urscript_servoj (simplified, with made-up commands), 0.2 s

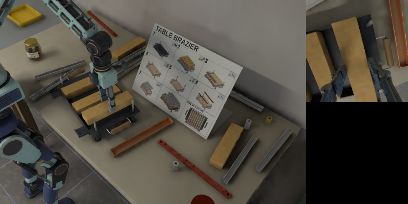R joints 26 35 -42 101 28 55 -68, 298 -418 124, 0 0 -100, -19 -98 0, 53. Torso joints 415. Base. Camera -166 -1090 963, 51 47 -72, 68 -73 1
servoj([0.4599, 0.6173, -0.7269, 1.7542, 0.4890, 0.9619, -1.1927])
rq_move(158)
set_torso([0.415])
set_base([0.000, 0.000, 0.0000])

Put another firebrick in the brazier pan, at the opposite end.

servoj([0.4565, 0.6139, -0.7264, 1.7646, 0.4888, 0.9540, -1.1925])
rq_move(180)
set_base([0.000, 0.000, 0.0001])
